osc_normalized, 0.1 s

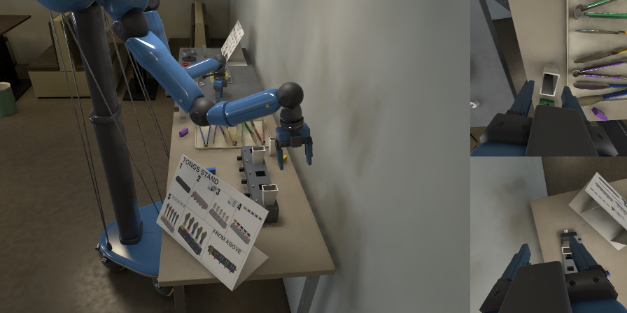R 592 -549 375, 18 -12 -98, -98 -1 -18, 79. L 410 425 132, 0 1 -100, -27 -96 -1, 57. Base. Camera 299 -1364 992, 10 81 -58, 99 -10 4

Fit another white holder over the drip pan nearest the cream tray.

[0.000, 0.000, 0.000, 0.000, 0.000, 0.000, -0.68, -0.003, 0.003, -0.006, 0.000, 0.000, 0.000, -0.21, 0.000, 0.000, 0.000]
